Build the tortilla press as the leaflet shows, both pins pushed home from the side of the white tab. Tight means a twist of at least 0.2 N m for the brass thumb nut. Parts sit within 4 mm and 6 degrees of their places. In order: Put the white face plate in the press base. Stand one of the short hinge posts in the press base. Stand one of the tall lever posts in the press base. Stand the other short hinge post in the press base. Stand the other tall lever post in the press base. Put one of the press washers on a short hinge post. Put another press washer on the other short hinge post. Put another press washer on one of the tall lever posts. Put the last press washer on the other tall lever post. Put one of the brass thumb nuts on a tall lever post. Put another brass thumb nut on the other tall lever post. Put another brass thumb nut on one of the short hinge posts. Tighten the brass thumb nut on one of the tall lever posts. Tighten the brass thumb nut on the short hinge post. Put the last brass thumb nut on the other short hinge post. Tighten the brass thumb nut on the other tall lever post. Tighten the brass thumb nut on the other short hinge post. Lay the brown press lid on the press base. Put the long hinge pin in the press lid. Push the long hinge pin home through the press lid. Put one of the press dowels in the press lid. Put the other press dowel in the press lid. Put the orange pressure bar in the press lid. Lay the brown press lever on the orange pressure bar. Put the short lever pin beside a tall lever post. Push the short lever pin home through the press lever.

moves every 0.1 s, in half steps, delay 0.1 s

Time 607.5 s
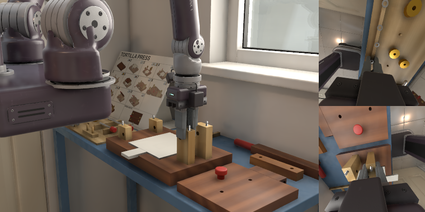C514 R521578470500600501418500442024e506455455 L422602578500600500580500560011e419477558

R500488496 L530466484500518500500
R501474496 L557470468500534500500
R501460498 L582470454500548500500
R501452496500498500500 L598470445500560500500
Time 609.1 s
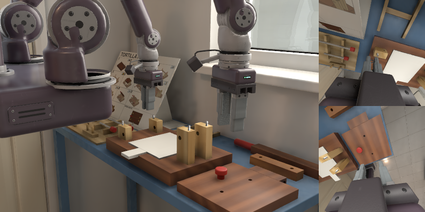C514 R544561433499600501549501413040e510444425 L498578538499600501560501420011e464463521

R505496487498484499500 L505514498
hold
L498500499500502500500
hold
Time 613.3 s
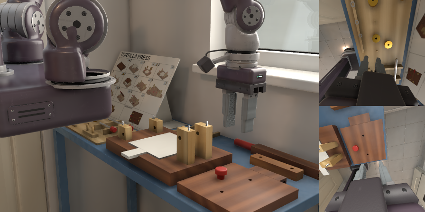C514 R545561431500600500558500419040e510444424 L426590582501600499591499542026e420469555

L425522544501460503500
L454526525501476503500
L481528510
L497516501
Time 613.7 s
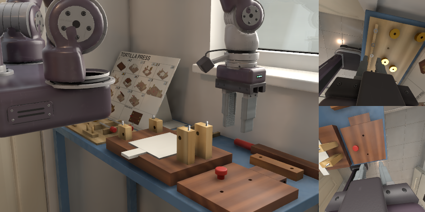C514 R545561431500600500558500419040e511444424 L415596589501600499581500559026e413476560

L501504498502500501500
hold
hold
hold
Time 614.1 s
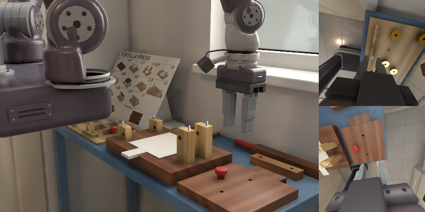C514 R545561431500600500558500419040e510444424 L415597589500600500581500559026e414476560

hold
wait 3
L500508496
L498520493
L498524495
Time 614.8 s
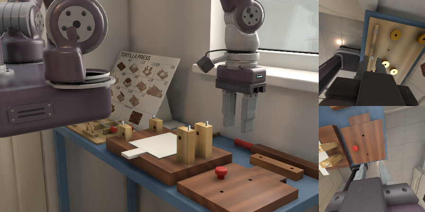C514 R545561431500600500558500419040e511444424 L415598588500600500581500559026e414478560

L499522497
L499512497
hold
L499498497
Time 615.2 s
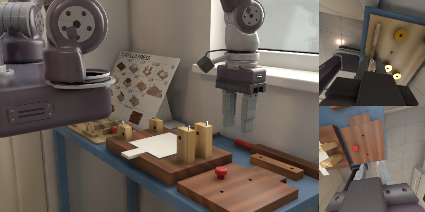C514 R545561431500600500558500419040e510444424 L415602588500600500581500559026e414481561

L499498497502500501474
hold
hold
hold
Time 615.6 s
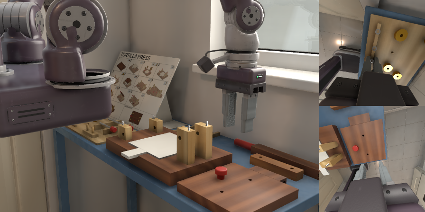C514 R545561431500600500558500419040e511444424 L415602588500600500581500559011e414481561

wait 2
L501484498
L505470493500504500500
L522468470500518500500
L543468448500534500500
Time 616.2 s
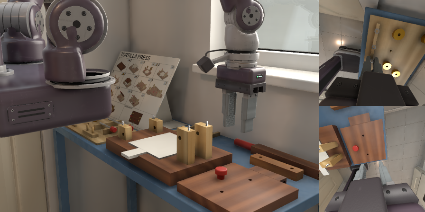C514 R545561431500600500558500419040e511444424 L416598587500600501582500557011e415476559

L564468428498548499500
L577468410498558499500
L582468403499564497500
L580468402499564497500
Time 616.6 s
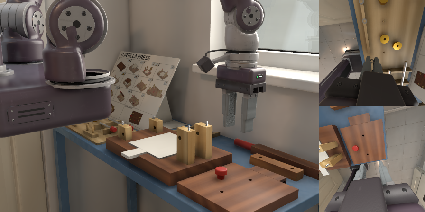C514 R545561431500600500558500419040e511444424 L431592571500600501598500522011e428467549

L581468400498566499500
L583468401498566499500
L583468405498564499500
L581468405498564499500
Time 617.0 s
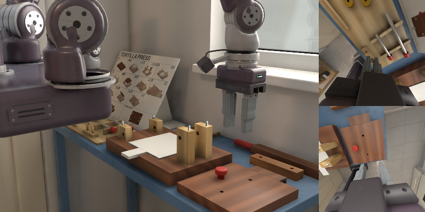C514 R545561431500600500558500419040e510444424 L449585549500600502596500472011e442459534

L582468403498564499500
L579468404497564501500
L574472413497558501500
L559482428496546499500
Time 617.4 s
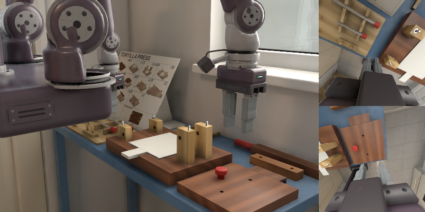C514 R545561431500600500558500419040e510444424 L467578529500600502573502431011e452453516

L537502454496530499500
L517518479498514499500
L505516493
hold
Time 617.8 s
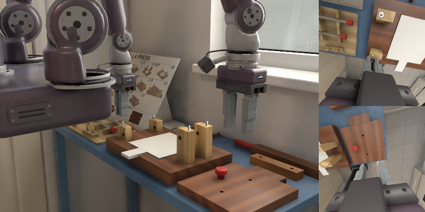C514 R545561431500600500558500419040e511444424 L474579521500600501558501419011e456455513

hold
hold
hold
hold
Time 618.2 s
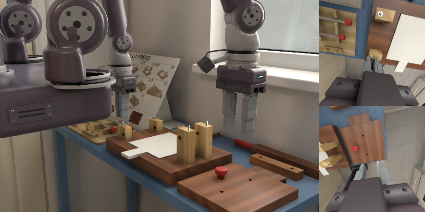C514 R545561430500600500558500419040e510444424 L474579521500600501558501419011e456455513

L497500501
hold
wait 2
L497506501
L497514501498500499500
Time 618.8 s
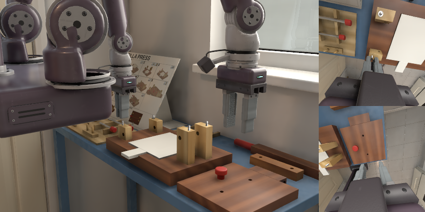C514 R545561431500600500558500419040e510444424 L474579521500600501558501419011e457456513

L498516499
L498514499
L498512499
L498510499
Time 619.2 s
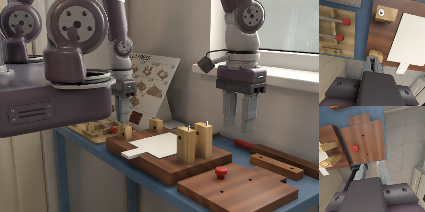C514 R545561431500600500558500419040e510444424 L474583521500600500558500419011e459459514

L497510501
L497510501
hold
hold
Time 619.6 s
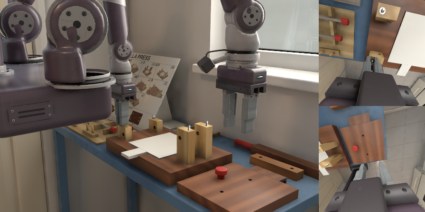C514 R545561430500600500558500419040e510444424 L474585521500600500558500419011e460461515

hold
L498498499500500500510
L498498499500500500509
hold
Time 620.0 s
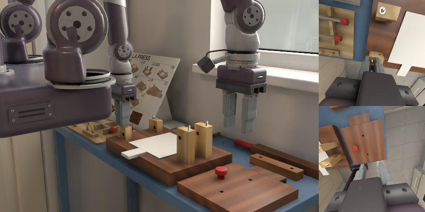C514 R545561431500600500558500419040e510444424 L474585521500600500558500419020e460461515

hold
L497492501
L497478501
L490472509500494500500
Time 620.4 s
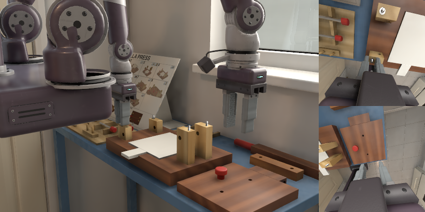C514 R545561431500600500558500419040e510444424 L474583521500600500558500419020e459459514

L476476525500484500500
L456486548500472500500
L438502573500458500500
L423512589500446500500
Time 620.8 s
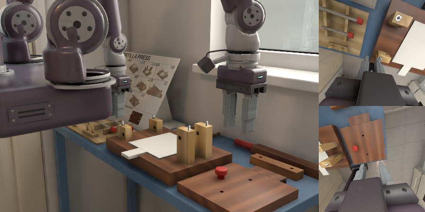C514 R545561430500600500558500419040e511444424 L466581531500600500574499433020e451456522

L416516596500442500500
L412516597502442501503
L414516596502442501500
L414516598502440501500
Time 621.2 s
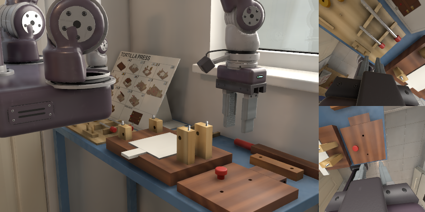C514 R545561431500600500558500419040e510444424 L448584552501600499596498471023e438460539

L412516597501440503500
L412516595501442503500
L414516596503442503500
L413516600503440503500
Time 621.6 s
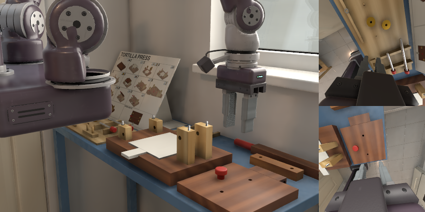C514 R545561431500600500558500419040e511444424 L429588574502600499599499515023e423465551

L414516598501440503500
L422516588501446503503
L433520575501454503500
L452524552503466503500
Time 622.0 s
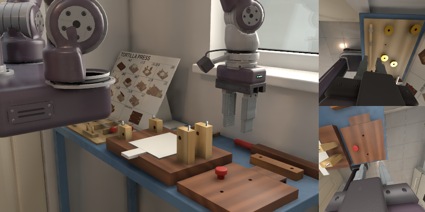C514 R545561431500600500558500419040e510444424 L412592593501600499585499553026e411474560

L476528525504484501500
L491522507
L497510501
hold
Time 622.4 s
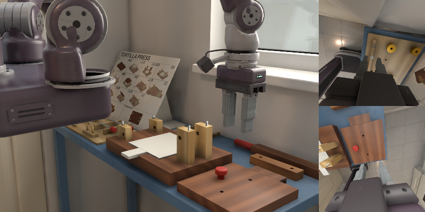C514 R545561431500600500558500419040e511444424 L409597596501600500581499559026e409479562

hold
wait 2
L501498496
hold
hold
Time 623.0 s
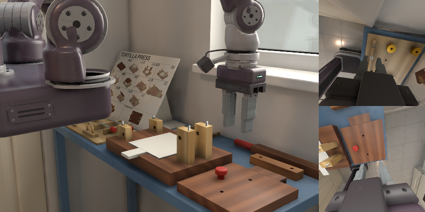C514 R545561431500600500558500419040e511444424 L409597596501600500581499559026e409479562

hold
L497508497499498502500
L497518497
L499522497
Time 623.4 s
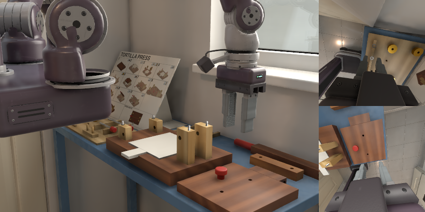C514 R545561431500600500558500419040e511444424 L409598596500600500580500560026e409480562

L499520497
L499512497
hold
hold
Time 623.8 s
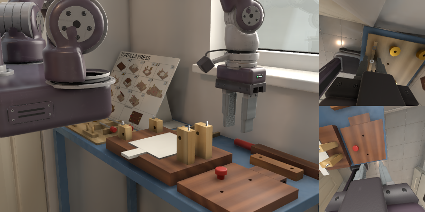C514 R545561431500600500558500419040e510444424 L409602596500600500580500560026e409484564

L499498497500500500474
hold
hold
hold
hold
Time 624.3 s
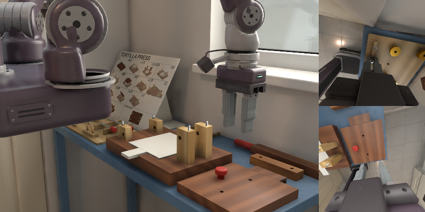C514 R545561431500600500558500419040e511444424 L409602596500600500580500560011e409484564

hold
L501482498
L505470493500502500500
L525468473500510500500
L549472450500518500500
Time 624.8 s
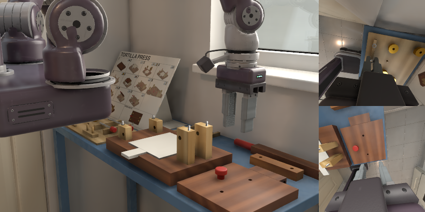C514 R545561431500600500558500419040e511444424 L411598594500600500582500557011e411479562

L569474430500524500500
L585474417500530500500
L589474412498532499500
L590474410496534499500
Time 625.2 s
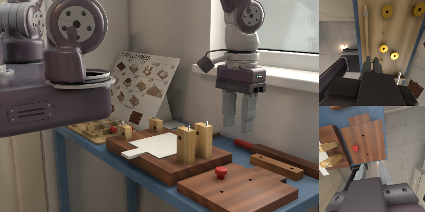C514 R545561431500600500558500419040e511444424 L429592577499600501592501538011e424470554

L588474409499534497500
L591476408499534497500
L590476410498532499500
L591474408496532499500
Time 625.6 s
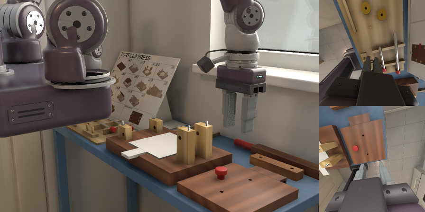C514 R545561431500600500558500419040e510444424 L449587558499600501599501514011e440463541

L592474409496534499500
L592474411498534499500
L592474409498534499500
L591476408496534499500
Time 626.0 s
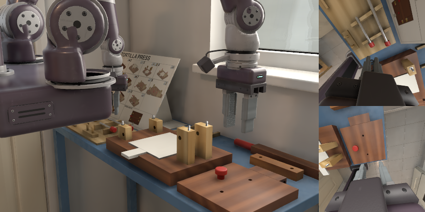C514 R545561431500600500558500419040e510444424 L470581539498600502599502488011e453458525

L591476408496534499500
L590474410497534497500
L592474411497532497500
L590476410498532499500
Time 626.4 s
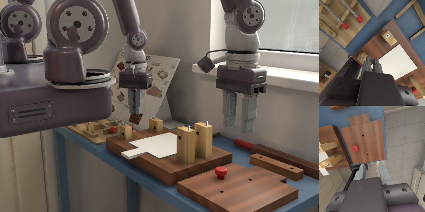C514 R545561431500600500558500419040e510444424 L490576519499600501593501463011e461456509

L592474411498534499500
L592474411496534499500
L592474411496532499500
L592474411498534499500
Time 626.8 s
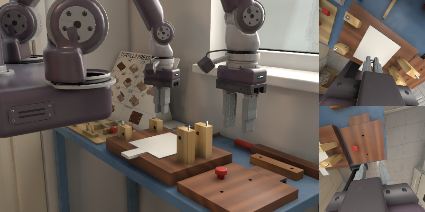C514 R545561430500600500558500419040e510444424 L510570500499600501581501441011e468458496

L592474411498534499500
L589476412498532499500
L579480423499528497500
L565486435499524497500
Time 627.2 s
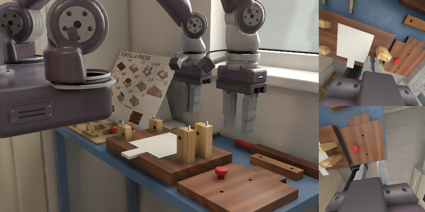C514 R545561430500600500558500419040e510444424 L529565481499600501565502424011e476465486

L541504460498516499500
L517518483498508499500
L504516495
hold
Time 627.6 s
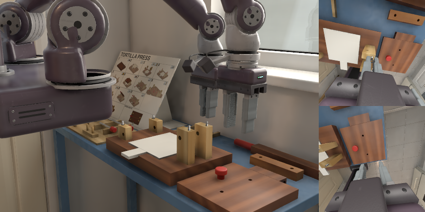C514 R545561431500600500558500419040e510444424 L535568476499600501559501419011e479471483

hold
hold
L498498499
hold
L496498500
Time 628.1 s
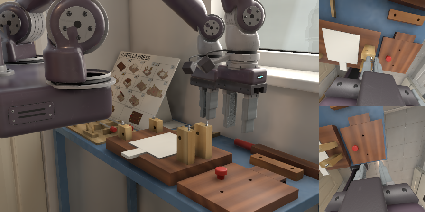C514 R545561430500600500558500419040e510444424 L535568476499600500559501419011e479471483

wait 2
L497498501
hold
L497500501
L496506500499500497500
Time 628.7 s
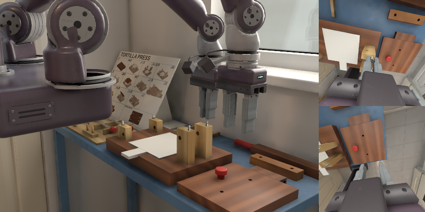C514 R545561430500600500558500419040e510444424 L535568476499600500559501419011e479471483

L494514500
L494514500
L496512499
L498512499
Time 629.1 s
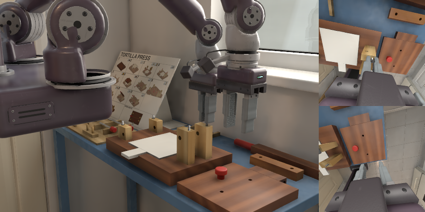C514 R545561430500600500558500419040e510444424 L535571475500600500559500419011e479472483

L497514501
L497506501498500499500
hold
hold
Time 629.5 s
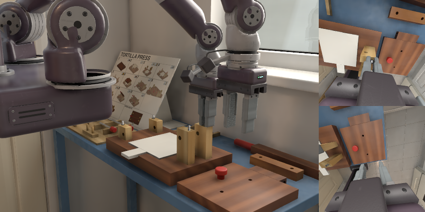C514 R545561430500600500558500419040e510444424 L535573475500600499559499419011e480474483

hold
hold
L497498501500500500510
L497498501500500500509
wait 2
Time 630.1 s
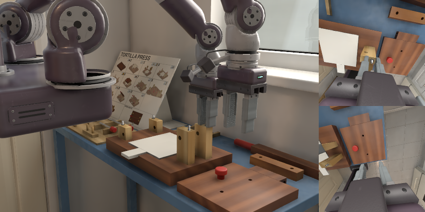C514 R545561430500600500558500419040e510444424 L535573476500600499559499419020e480474483

L498490499
L498476499
L488470508500496500500
L471474525500492500500
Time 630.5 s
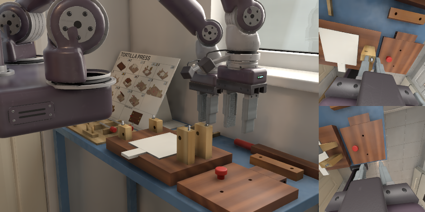C514 R545561430500600500558500419040e510444424 L534569476500600499560499420020e479471484

L450488547500484500500
L431502568500476500500
L416510579500472500500
L409514587502470501500
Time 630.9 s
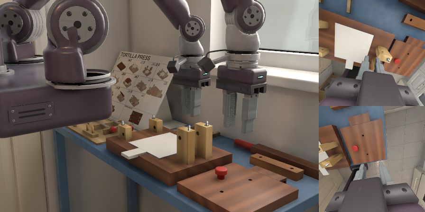C514 R545561431500600500558500419040e510444424 L520569490501600499572499430020e472462491

L406514590502468501500
L406514590499468502500
L406516590501468503500
L406516590502468501500
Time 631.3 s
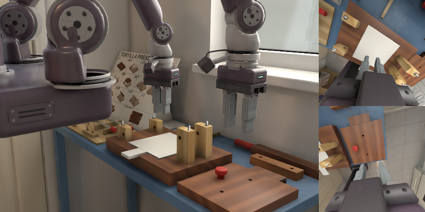C514 R545561430500600500558500419040e510444424 L500573509501600499586499450020e464456503

L406516590502468501503
L405516592501470503500
L405516592501468503500
L406516588502468501500
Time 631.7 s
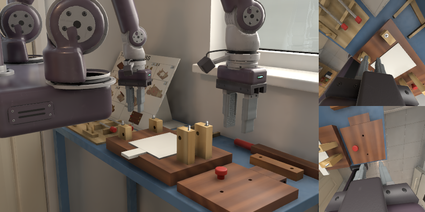C514 R545561431500600500558500419040e510444424 L480576529501600499596499472023e456455517

L406516588502468501500
L406516590502468501500
L405516592504468501500
L406516590503470503500
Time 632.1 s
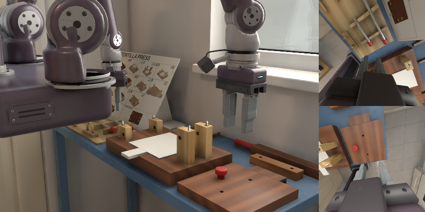C514 R545561431500600500558500419040e510444424 L460580549502600499600498496023e444457532

L406516590501468503500
L408516591501468503500
L405516592503468503500
L406516590503468503500
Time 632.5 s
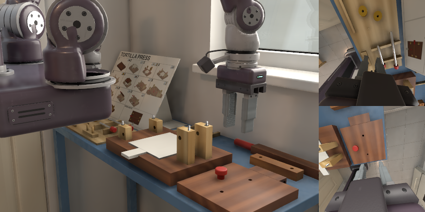C514 R545561431500600500558500419040e510444424 L439584569501600499598499520023e430462546

L406516590504468501500
L408516591504470501500
L408516591501470503500
L405516592501468503500
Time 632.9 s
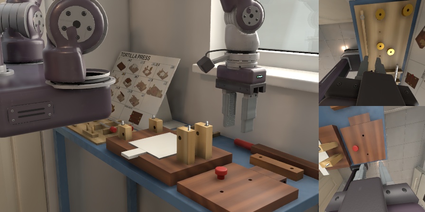C514 R545561431500600500558500419040e511444424 L419588588501600499591499542023e416469556

L412516584503470503503
L426520570503476503500
L447524550501482503500
L474528524502490501500
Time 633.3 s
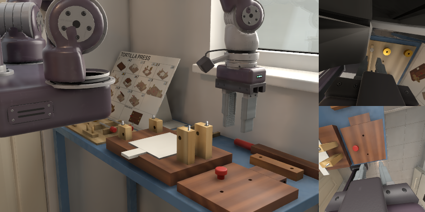C514 R545561431500600500558500419040e511444424 L403593603501600499581500558026e406479563

L493522508
L497510501
hold
hold
